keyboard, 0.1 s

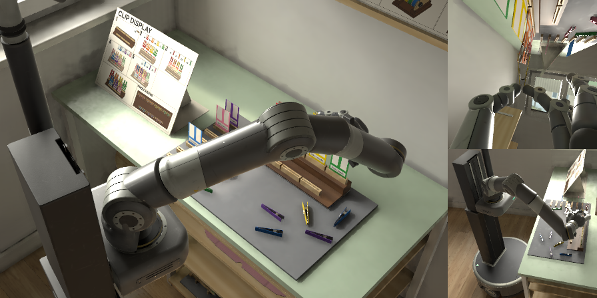R 274 1112 1282, -49 24 84, -85 7 -52, 2, tips 0 -15 175, 30 95 176, 0 11 177, -30 95 177. Base. Camera 1361, 0 69 72, 100 0 0

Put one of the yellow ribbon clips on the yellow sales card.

> d5 f3 w2 j2 x2
